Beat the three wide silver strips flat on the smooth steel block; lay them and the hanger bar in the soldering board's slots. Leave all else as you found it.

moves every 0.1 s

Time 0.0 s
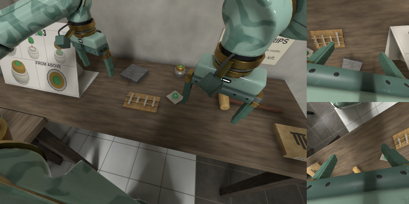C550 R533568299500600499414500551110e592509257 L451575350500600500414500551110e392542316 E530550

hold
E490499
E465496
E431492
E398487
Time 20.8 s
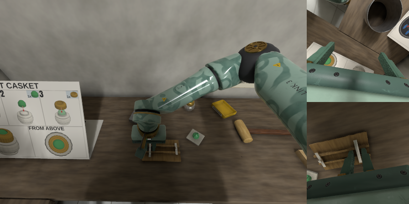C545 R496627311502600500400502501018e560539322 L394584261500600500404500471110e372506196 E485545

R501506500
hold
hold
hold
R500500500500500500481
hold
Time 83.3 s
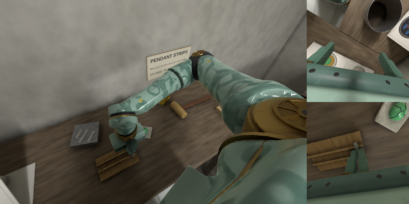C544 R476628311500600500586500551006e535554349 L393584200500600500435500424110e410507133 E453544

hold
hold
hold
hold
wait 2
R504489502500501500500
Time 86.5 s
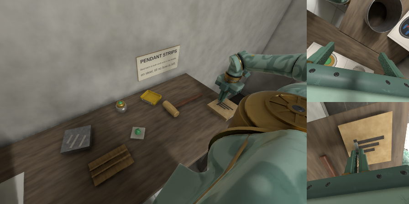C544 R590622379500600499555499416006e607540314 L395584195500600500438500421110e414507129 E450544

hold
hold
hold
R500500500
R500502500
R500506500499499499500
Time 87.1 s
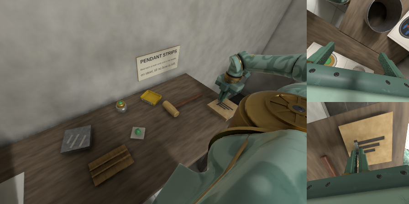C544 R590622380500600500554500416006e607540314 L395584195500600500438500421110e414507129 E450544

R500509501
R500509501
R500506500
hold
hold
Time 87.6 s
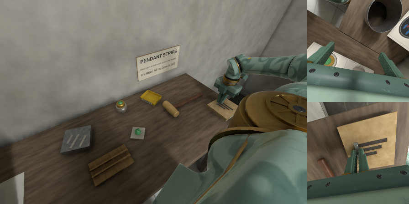C544 R590626380501600499555499417006e606540316 L395584195500600500438500421110e414507129 E450544

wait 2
R500501500
R501501499
R502501498
hold
R501501498
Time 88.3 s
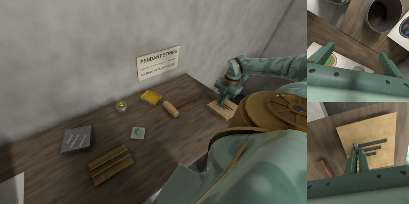C544 R590627379501600499555499417006e606540316 L395584195500600500438500421110e414507129 E450544

R499501500
R498501503
R497501504
R498500503
R498500501
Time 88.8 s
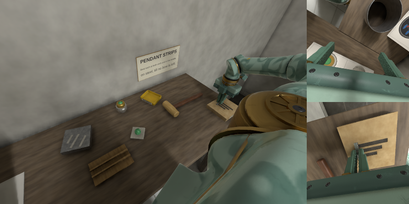C544 R590627380501600499555498417006e605540317 L395585195500600500438500421110e414507129 E450544

R497500500
hold
R498500500
R500500501
R502501502
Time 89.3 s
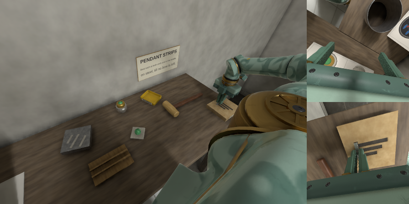C544 R589627380501600499555499417006e606540317 L395584195500600500438500421110e414507129 E450544

R503500503
hold
R501500501
R499501500
hold
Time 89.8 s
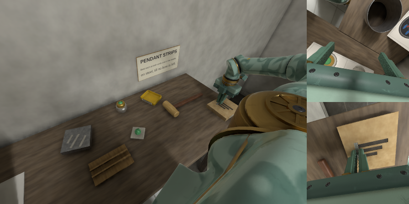C544 R590627381501600499555499417006e605540317 L395584195500600500438500421110e414507129 E450544

hold
R499501499500500500510
hold
hold
R500499500
R499498500
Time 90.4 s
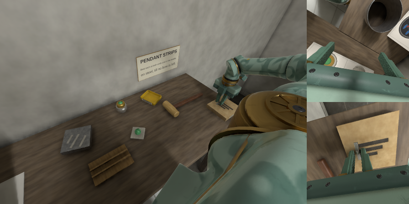C544 R589627380501600499555499417016e605540317 L395584195500600500438500421110e414507129 E450544

R494491498500499500500
R485484495500497500500
R468485489500495500500
R452491484500493500500
R444495482500492500500e496501506
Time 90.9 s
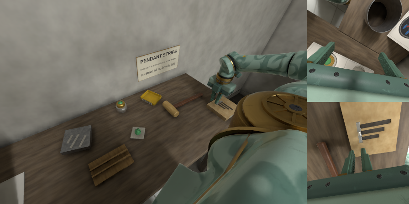C544 R577622377501600500560499420016e606538317 L395584195500600500438500421110e414507129 E450544

R442495482500492500500e494503509
R442495482500491501500
R441495482500491501500
R441496481499491500500
R442497481499492500500
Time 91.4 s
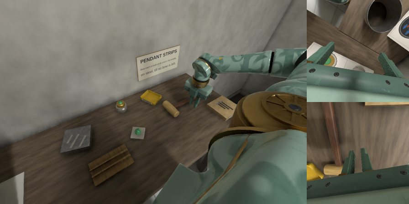C544 R546620367501600500572499431016e600539325 L395584195500600500438500421110e414507129 E450544

R442497482500492501500
R442497482500492501500
R441498481500491501500
R442498481500491500500
R441498481500491500500
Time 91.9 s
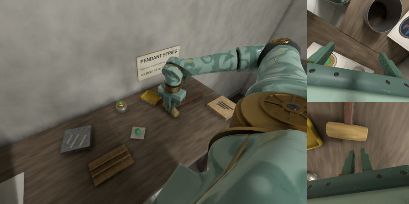C544 R516619357501600500582499443016e583542340 L395584195500600500438500421110e414507129 E450544

R441498482500491501500e450502526
R442499482499492501500e447500523
R442499482500492501500e444502519
R443501481500491500500
R442501481500491501500
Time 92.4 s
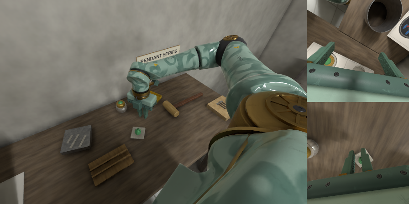C544 R485618348501600500590499456016e555544351 L395584195500600500438500421110e414506129 E450544

R442501482500492501500
R441501481500492501500
R441502481500491500500
R442503482499491500500
R442503482499491501500
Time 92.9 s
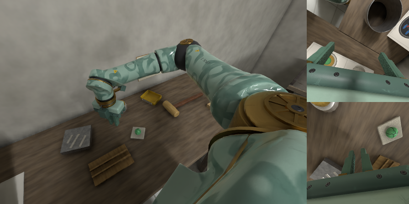C544 R455620339501600499595499470016e524546351 L395584195500600500438500421110e414506129 E450544

R442503482500492501500
R442504481500492501500
R443504482500491501500
R443505483500491501500
R446505484500492501500
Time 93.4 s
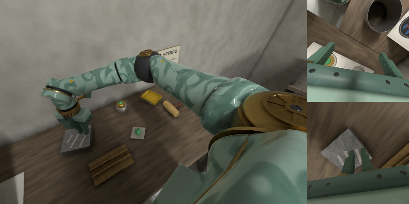C544 R428622330501600499599499484016e494550337 L395584195500600500438500421110e414506129 E450544

R457504487501494501500
R470502491501496501500
R486501497
R496501501500499501500
R500500502
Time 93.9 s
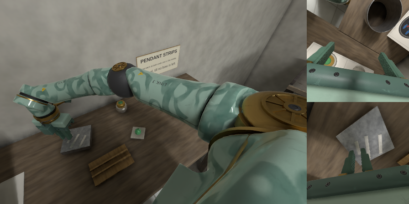C544 R411623325501600500600499492016e481551325 L395584195500600500438500421110e414506129 E450544

hold
hold
hold
hold
R500499501
hold
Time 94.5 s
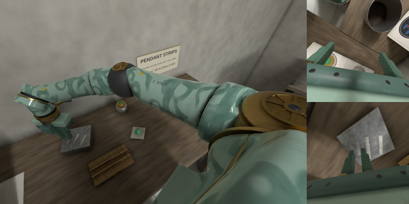C544 R411623325500600499600500492016e482551325 L395584195500600500438500421110e414506129 E450544

hold
hold
R501505500
R501510500
R501512500
R501510500501500500500
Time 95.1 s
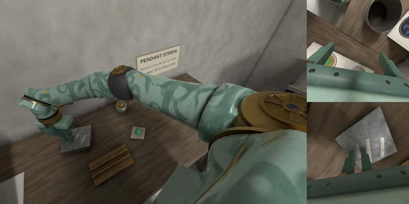C544 R411627325500600499600500492016e481553325 L395584195500600500438500421110e414506129 E450544

R501506500
R501502500
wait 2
R501500500
R501499500
hold
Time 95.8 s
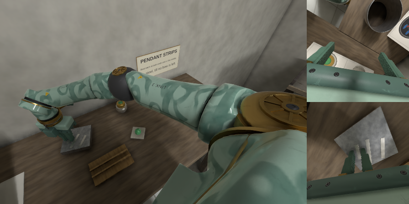C544 R411627325500600500600500492016e481554324 L395584195500600500438500421110e414507129 E450544

hold
hold
R500499500
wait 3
R500499500500499500484
hold
R501499500500500500500
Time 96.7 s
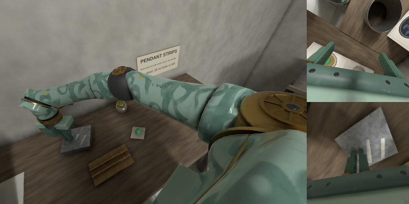C544 R411627325500600500600500493007e481554324 L395584195500600500438500421110e414507129 E450544

hold
hold
hold
R505489501500502500500
R513480503500505500500
